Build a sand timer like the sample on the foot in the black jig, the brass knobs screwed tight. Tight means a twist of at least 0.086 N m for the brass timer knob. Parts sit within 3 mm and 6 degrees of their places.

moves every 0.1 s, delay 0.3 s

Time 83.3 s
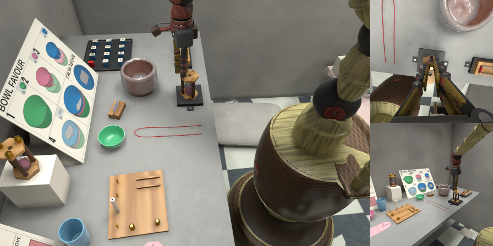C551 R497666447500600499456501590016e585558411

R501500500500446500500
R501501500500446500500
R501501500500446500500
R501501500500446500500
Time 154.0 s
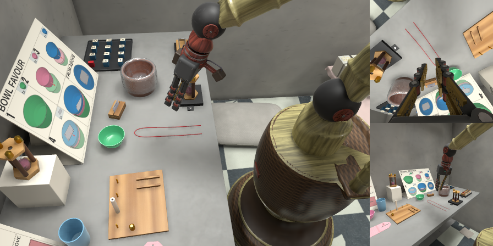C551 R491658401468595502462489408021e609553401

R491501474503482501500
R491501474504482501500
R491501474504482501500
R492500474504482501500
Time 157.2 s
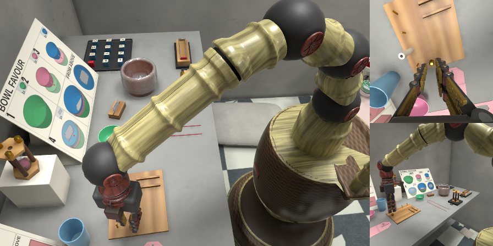C551 R463684321500600501599500486021e549577367

hold
R500500502
hold
R501500502
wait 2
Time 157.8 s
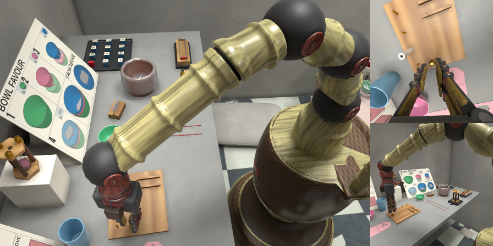C551 R463684322500600501599500486021e549577367

R501508501
R501516501499500500500
R502519501
R501514501
R502508501
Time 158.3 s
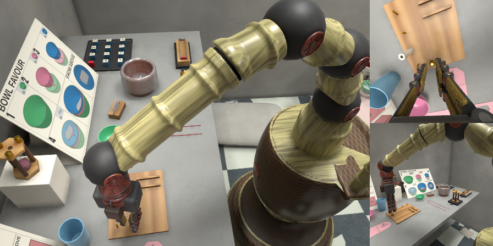C551 R463685322500600501599500486021e549577367

hold
hold
R501500501500500500479
hold
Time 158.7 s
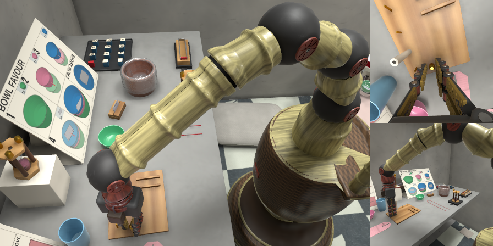C551 R463691322500600500599500486021e547579367

hold
hold
hold
hold
hold
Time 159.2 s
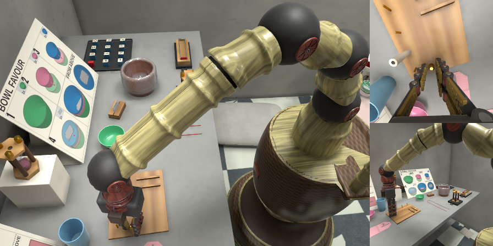C551 R463691322500600500599500486016e547579367

hold
hold
hold
R500486501
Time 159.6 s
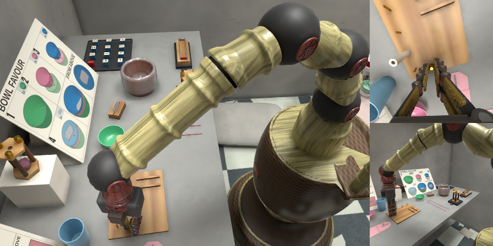C551 R463691322500600500599500486013e547579367

R500470501
R501455501
R502450503
R503449508500498502500
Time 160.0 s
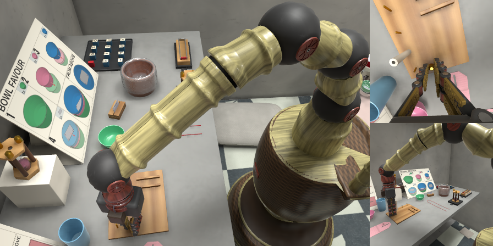C551 R463689322500600500599500486012e548578367

R505454517500495504500
R510469532499492507500
R514485545499489510500
R515495551499488512500
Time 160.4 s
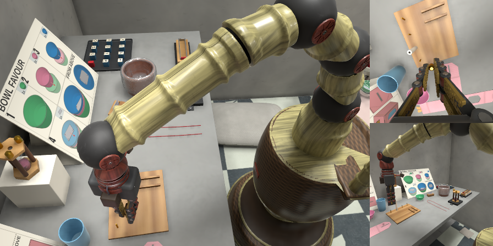C551 R464666324497600500599503488012e557569373

R515498551499487513500
R516500551500487511500
R516500551502488509500
R515500551503489507500
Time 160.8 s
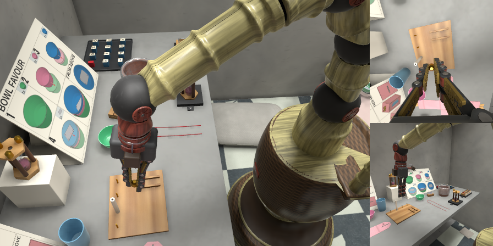C551 R470659343482598496598518505012e576558387

R516501552504490506500
R516501552505490504500
R516500552506491502500
R516500552508492501500
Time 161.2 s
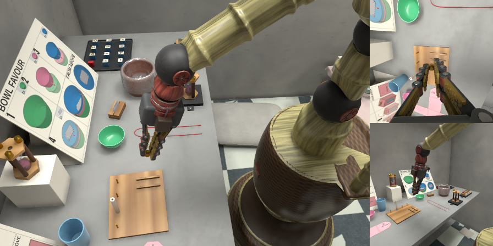C551 R477659365470595493592531523012e592554396

R516501552508492501500e522501506
R517501552508491500500
R517500553508492499500
R516499553507492498500
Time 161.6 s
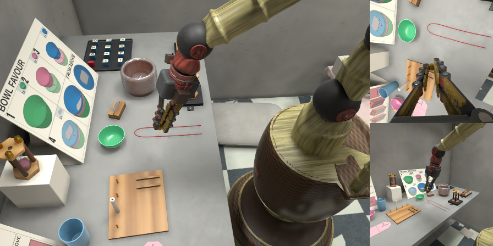C551 R484659388467594497587532538012e603554400

R516501552506492496500
R516502552505492494500
R516502552504492491500
R517501552502492489500
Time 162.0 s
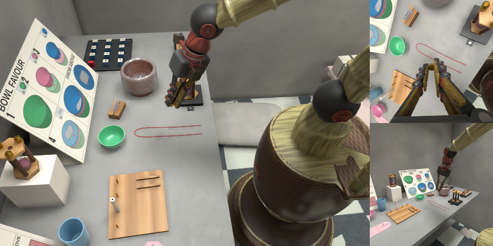C551 R492659410468595501581527552012e609554401

R517501552501493488500
R517502552501493486500
R516503549501493486500
R512503538501494489500
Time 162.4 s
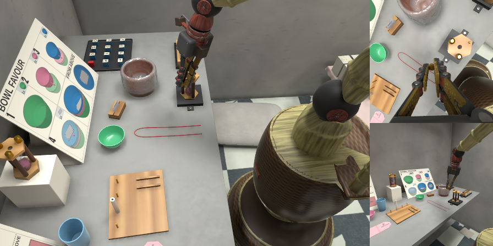C551 R499660433480598501576515563012e603554403

R509503526501496492500
R505502512
R502501503
hold
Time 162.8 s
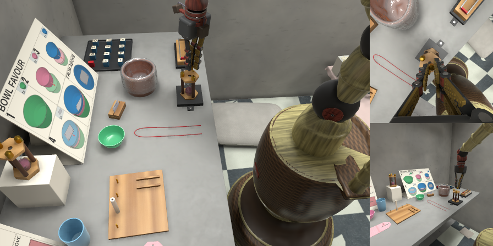C551 R505661451497600499571502570012e593555409

hold
hold
hold
R500501499
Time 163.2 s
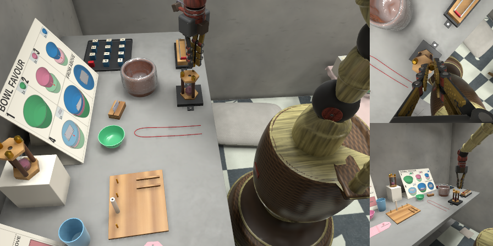C551 R506661453500600500571500571012e593555410

R501501498
R501501498
hold
hold
R501508500
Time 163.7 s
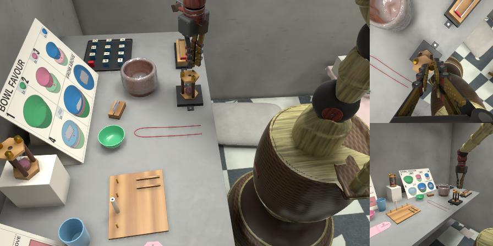C551 R506661453500600500571500571012e593555410

R501514500
R501515499
R501510499
R502505499
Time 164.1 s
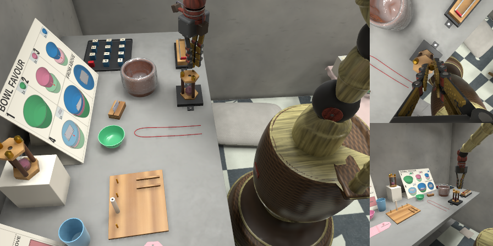C551 R506663453500600500571500571012e592555410

R502503500
hold
hold
R501503500500522499500
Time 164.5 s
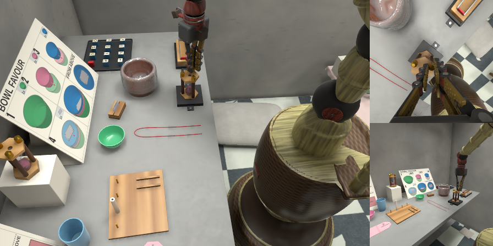C551 R506666453499600500571500571012e591555411

R501503500500545499500
R501503500500553500500
R502503499500553500500
R502503499500554500500
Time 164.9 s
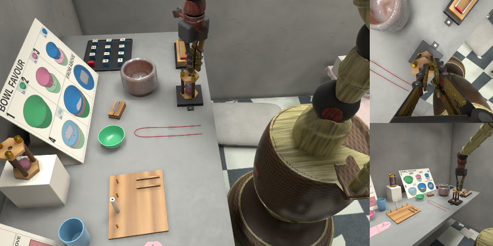C551 R506666453500600500579500561012e591556411

R501503500500554500500
R501503500499554500500
R501503500499554500500
R502503499500554500500
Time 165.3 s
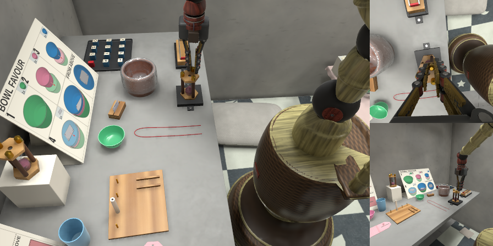C551 R506666453500600501597501476012e591555411

R502503499500553500500
R501503499499553500500
R501503500499554500500
R501503499500554500500
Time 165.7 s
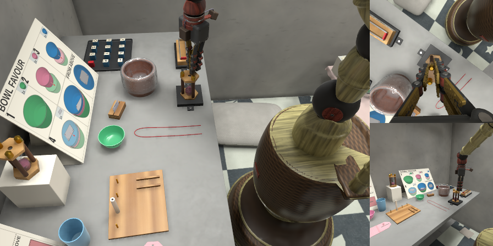C551 R506666453500600501549501413012e591555411

R502503499500554500500
R502503499499554500500
R501503500499554500500
R501503499500554500500
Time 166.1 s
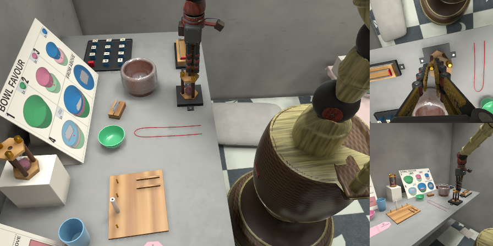C551 R506666453500600501472501404012e591555411

R501503499500554500500
R501503499500554501500
R501503500500554501500
R501503500500553500500
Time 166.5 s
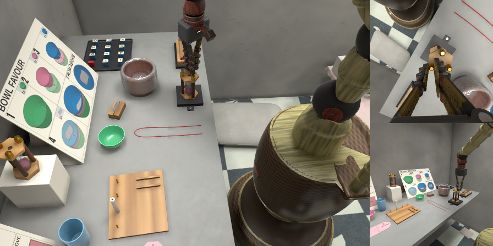C551 R506666453500600500411500455012e590556411

R501503500500553500500
R501503499500554500500
R501503499500554501500
R501502500500554500500
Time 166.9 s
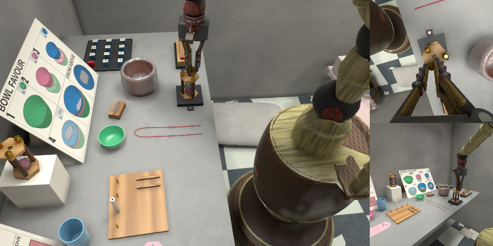C551 R506666453500600500405500532012e590556411

R501502500500554500500
R501502500500554500500
R502503499500551500510
R502502500500537500507
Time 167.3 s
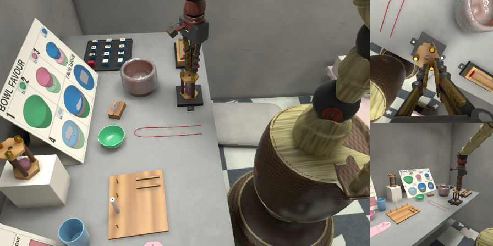C551 R506666453500600500458500591012e590555411

R501502500500517500500
R501502500500487500500
R502502499501460500500
R502501499501448500500
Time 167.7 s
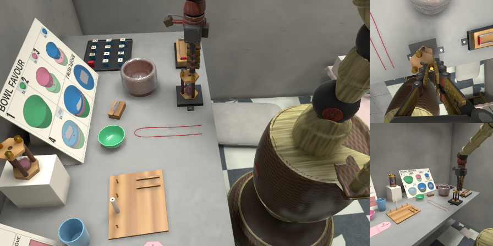C551 R506666453500600500520500598012e591555411

R501500499500446500500
R501500500500446500500
R501501500500446500500
R501501500500446500500
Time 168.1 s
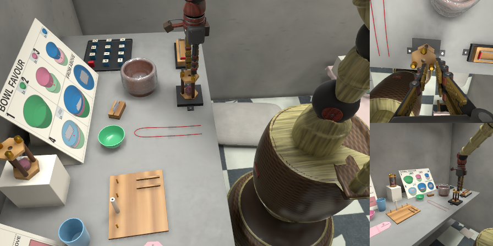C551 R506667453500600500472500596019e591555411

R501500500500446500500
R501500500500446500500
R501501500500446500500
R501501500500446500500
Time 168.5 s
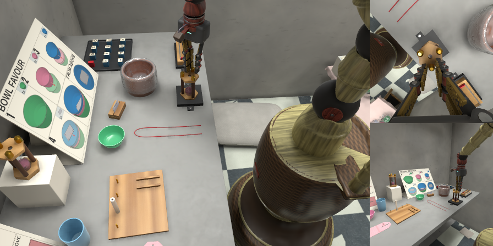C551 R506667453500600500406500535019e591555411

R501501500500446500500
R501500500500446500500
R501500499500446500500
R501501499500446500500
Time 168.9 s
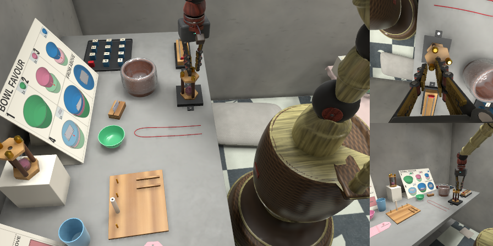C551 R506667453500600500411500455019e591555411

R501501500500446500500
R501501500500446500500
R501501500500446500500
R501501499500446500500
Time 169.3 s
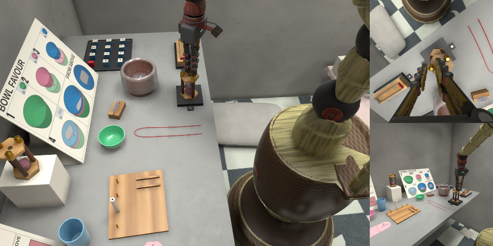C551 R506667453500600500472500404019e591555411

R500500499500446500500
R500500500500446500500
R501501500500446501500
R501501499500446501500
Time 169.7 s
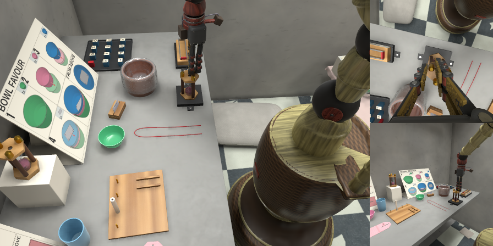C551 R506667453500600500551500414019e590555411

R501500499500446500500
R501500499500446500500
R501501500500446500500
R501501500500446501500
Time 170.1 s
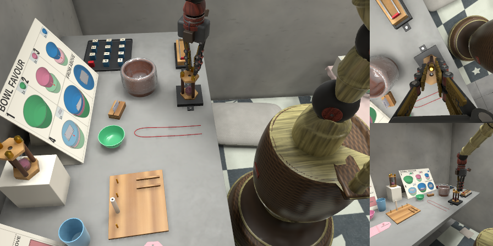C551 R506667453500600500598500479019e590555411

R501501499500448501489
R502500499500463500500
R501500500500480500500
R501501500500491500500
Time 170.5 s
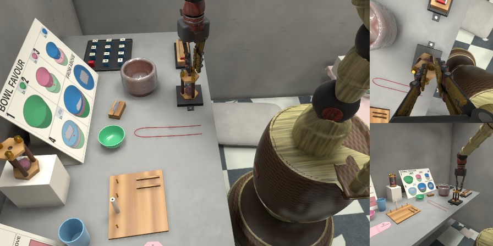C551 R506667453500600500587500549019e590556411

hold
R501501499
hold
hold
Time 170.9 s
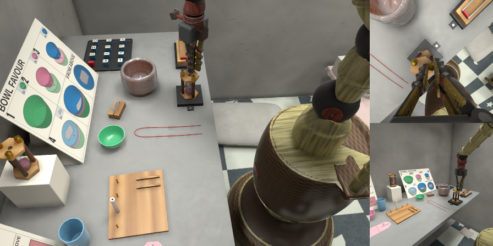C551 R506667453500600500563500578013e590555411

hold
hold
hold
R502501499
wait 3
R501501500500523500500
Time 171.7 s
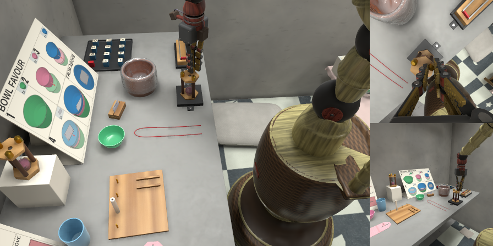C551 R506667453500600500563500578013e591555411

R501501500500546500500
R501501500500553500500
R501501500500554500500
R501501500500554500500
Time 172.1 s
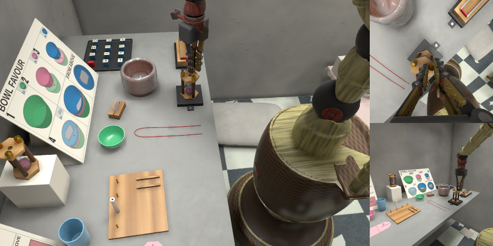C551 R506667453500600500573500569013e591555411

R501501500500554499500
R501501500500554499500
R501501499500554499500
R502501499500554500500
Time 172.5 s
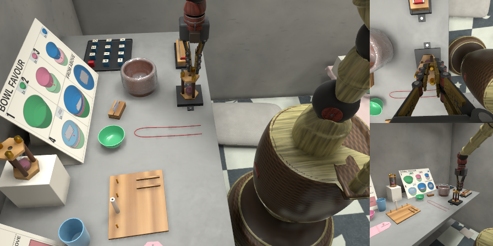C551 R506667453499600500599501484013e591555411

R502501499500554500500
R502501500500554499500
R501502500500554499500
R501502499500554500500
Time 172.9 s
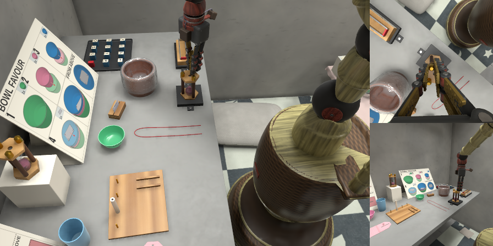C551 R506667453499600500555500417013e591555411

R501501499500554500500
R502501499500554500500
R501502499500554500500
R501502499500554500500
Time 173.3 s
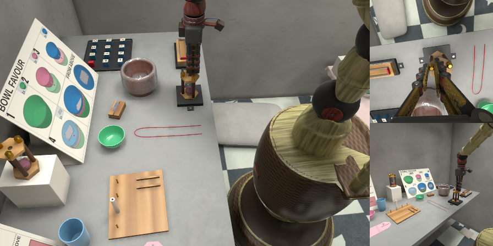C551 R506667453500600500476500403013e591555411

R501502499500554500500
R501502499500554500500
R501502499500554500500
R501502499500555500500
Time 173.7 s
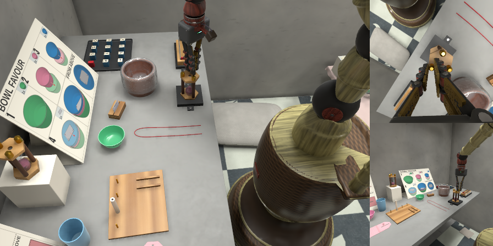C551 R506667453500600500413500451013e591555411

R501501499500555501500
R501501499500554501500
R501502499500554500500
R501502499500554500500
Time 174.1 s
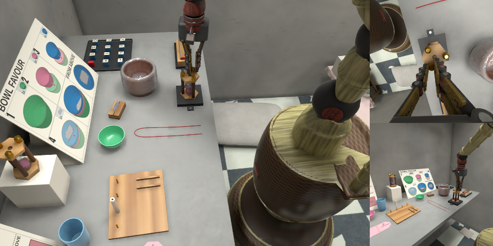C551 R506667453500600500402500521013e590555411

R501501499500554500500
R501501499500554500500
R501502500500551500510
R501502500500537500506
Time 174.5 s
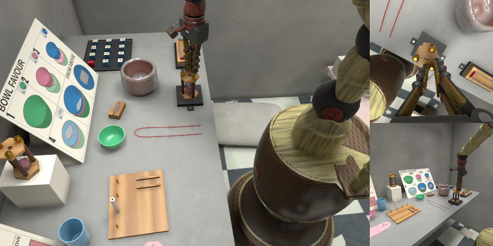C551 R506667453500600500458500591013e591555411

R501501499500517500500
R501501499500486500500
R501501500500459500500
R501501500500447500500
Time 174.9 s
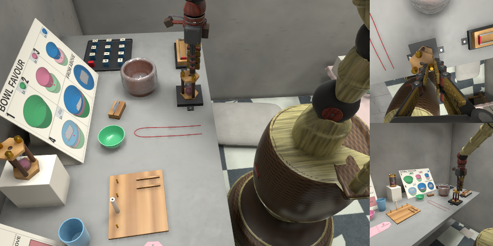C551 R506667453500600500520500598013e591555411

R501500500500446500500
R501500500500446500500
R501500500500446501500
R502501499500446501500
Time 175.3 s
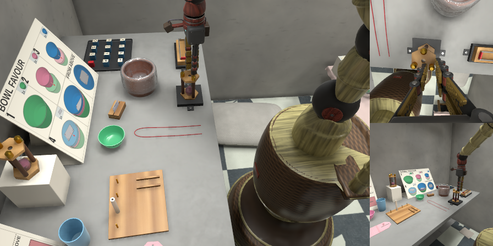C551 R506667453500600500462500592019e590555411

R502501500500446500500
R501500500500446500500
R500500500500446500500
R501501500500446500500
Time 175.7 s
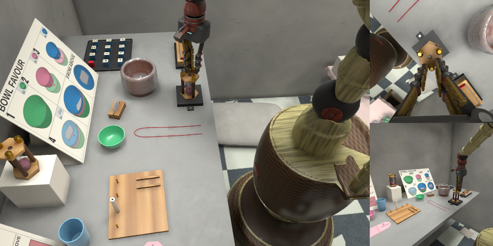C551 R506667453500600500410500545019e591555411

R501501500500446500500
R501501500500446500500
R501500500500446500500
R501500499500446501500
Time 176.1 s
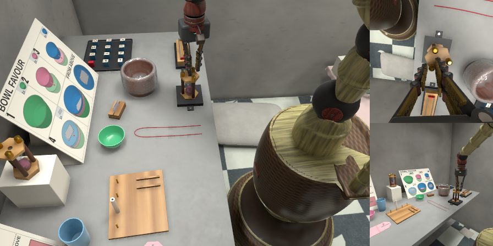C551 R506667453500600500411500455019e591555411

R500501499500446501500
R501501500500446500500
R500500500500446500500
R501500500500446500500
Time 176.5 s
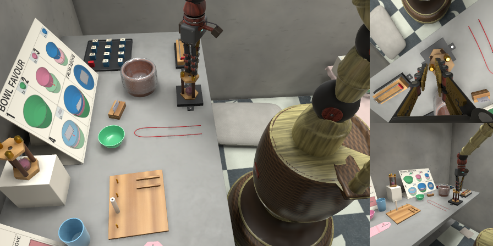C551 R506667453500600500472500404019e591555411

R501501499500446500500
R501501499500446500500
R501501499500446501500
R501501500500446501500
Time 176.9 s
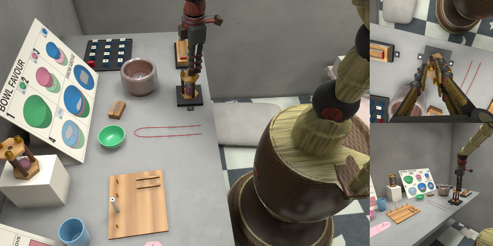C551 R506667453500600500542500409019e590555411

R501500500501446500500
R501500500501446500500
R501501499500446500500
R501501499500446500500
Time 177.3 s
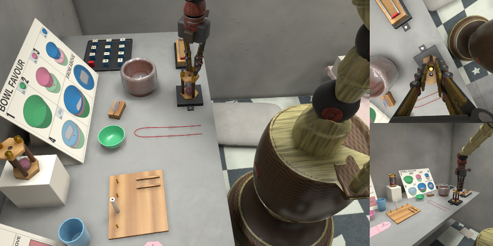C551 R506667453500600500598500479019e590555411

R501500499500448501490
R501500499500463501500
R501500500500480500500
R501501500500491500500
